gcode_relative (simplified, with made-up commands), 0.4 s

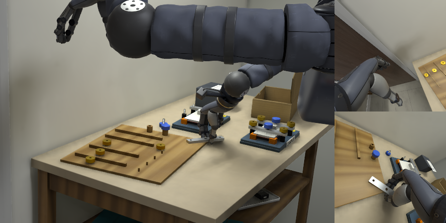R 409 -433 18, 1 -1 -100, 68 -74 1, 18, tips 15 30 124, 24 63 125, 7 62 125, -10 40 66, -22 39 60. L 611 -3 357, 0 0 -100, -100 0 0, 96, tips 15 12 123, 21 -106 124, 4 -106 125, -13 -107 122, -28 -104 102. Base. Camera 72 1142 578, 28 -92 -29, -95 -30 6

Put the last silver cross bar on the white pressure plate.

T1 G91 G1 X0.0 Y0.0 Z0.0 A0.0 B0.0 C0.0 S0.4
T1 M100 (thumb) 1.9 15.7 -6.7
T1 M100 (index) -1.8 -5.6 -2.6
T1 M100 (middle) -0.9 -5.9 -3.6
T1 M100 (ring) 0.0 0.0 -2.5
T1 M100 (little) 0.3 0.0 -2.4
